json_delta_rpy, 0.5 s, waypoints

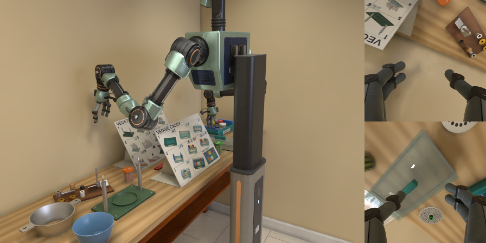R 321 -427 975, -8 -5 -100, 81 -58 -3, 72, tips 0 -45 145, 12 44 146, -12 44 147. L 538 324 1187, 31 -2 -95, -35 93 -13, 71, tips 0 45 145, 12 -44 147, -12 -44 147. Base. Camera -610 1209 1520, 57 -78 -26, -81 -58 -3

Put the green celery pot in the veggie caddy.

{"right": {"position": {"x": -64.9, "y": 91.2, "z": 7.8}, "rotation": {"roll": 3.2, "pitch": -2.8, "yaw": 39.2}, "thumb": {"thumb_x": 0.0, "thumb_y": -0.2, "thumb_z": 0.0}, "index": {"index_x": 0.0, "index_y": 0.4, "index_z": 0.0}, "middle": {"middle_x": 0.0, "middle_y": 0.8, "middle_z": -0.1}}, "left": {"position": {"x": 0.1, "y": 0.0, "z": 0.0}, "grip": 0.57, "thumb": {"thumb_x": 0.0, "thumb_y": 0.2, "thumb_z": 0.0}, "index": {"index_x": 0.0, "index_y": -0.3, "index_z": 0.0}, "middle": {"middle_x": 0.0, "middle_y": -0.3, "middle_z": 0.0}}, "base": {"forward": 0.0, "left": -0.1, "turn_left": 0.0}}
